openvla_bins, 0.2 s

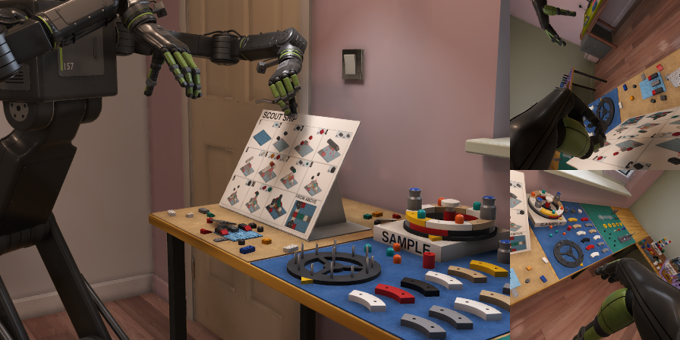R -168 -159 1316, 0 98 17, 88 8 -47, 96, tips 15 -12 123, 21 106 124, 4 106 125, -13 107 122, -28 104 102. L 89 -147 1624, 31 94 -16, 54 -3 84, 4, tips 15 -34 124, 16 -60 125, 7 -44 65, -10 -43 57, -21 -41 52. Base. Camera 416, -1 -98 -17

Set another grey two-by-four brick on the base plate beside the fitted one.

128 128 128 128 128 128 255 128 128 128 128 128 128 128 128 128 128 128 128 128 128 128 111 154 106 130 139 126 0 128 128 128 128 128 128 128 128 128 128 128 128 128 128 128 128 128 128
